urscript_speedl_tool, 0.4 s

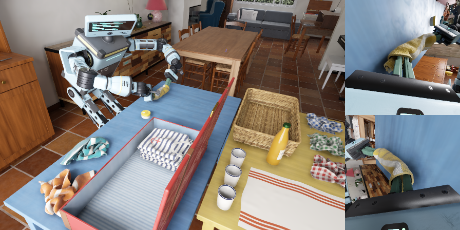R -100 706 1337, 33 61 72, 14 72 -68, 6. L -16 703 1507, -35 61 -71, -62 -72 -31, 5. Base. Camera 740, 2 54 84, 100 -4 0

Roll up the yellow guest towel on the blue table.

speedl(in_tool([-0.002, 0.002, 0.000, -0.01, 0.00, -0.02]), a=5) # right
rq_move(216) # right
speedl(in_tool([0.001, 0.000, 0.002, 0.00, 0.00, 0.00]), a=5) # left
rq_move(246) # left
set_base([0.000, 0.000, 0.000])
